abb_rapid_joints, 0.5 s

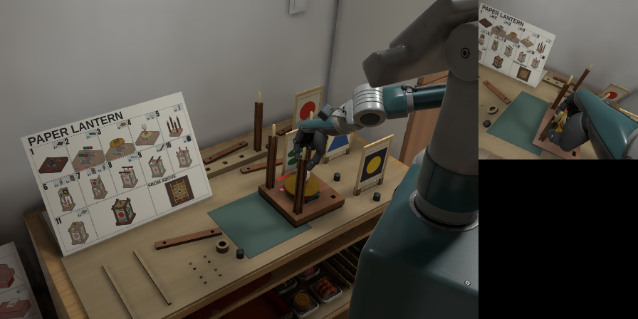R joints 66 110 -82 128 62 -38 65, 397 -399 206, 14 26 -96, 90 -44 1, 18, tips 16 23 124, 16 70 125, 6 44 65, -10 42 59, -22 41 53. Torso joints 697. Base. Camera 28 486 881, 43 -69 -58, -85 -53 0
MoveAbsJ [66.3,110.0,-82.2,127.6,61.9,-38.0,65.4], vmax, fine, tool0;
g_MoveTo 18.5;
Set_thumb [15.6,23.5,123.8];
Set_index [15.7,69.5,124.7];
Set_middle [6.4,44.3,65.3];
Set_ring [-10.3,41.5,58.7];
Set_little [-22.2,40.7,53.3];
Set_torso [697.1];
Set_base [0.0,0.0,0.0];

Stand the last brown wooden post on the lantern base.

MoveAbsJ [66.9,111.7,-76.3,128.4,69.4,-42.2,61.0], vmax, fine, tool0;
g_MoveTo 21.5;
Set_thumb [14.5,20.9,124.7];
Set_index [14.7,71.9,125.3];
Set_middle [6.4,43.4,73.7];
Set_ring [-10.3,41.1,65.0];
Set_little [-22.0,40.1,57.8];
